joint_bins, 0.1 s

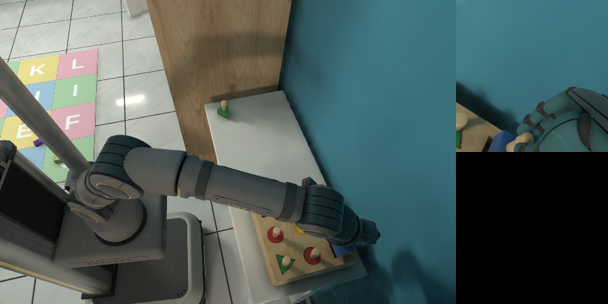R joints 26 28 7 69 8 47 -18, 601 -166 130, 0 0 -100, 99 -10 0, 7, tips 13 30 104, 20 48 105, 5 51 105. Torso joints 328. Base. Camera 355 -315 725, 3 55 -84, 100 -10 -3

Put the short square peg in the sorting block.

128 128 128 128 128 128 128 0 128 128 128 128 128 128 128 128 128 128 128 128 128
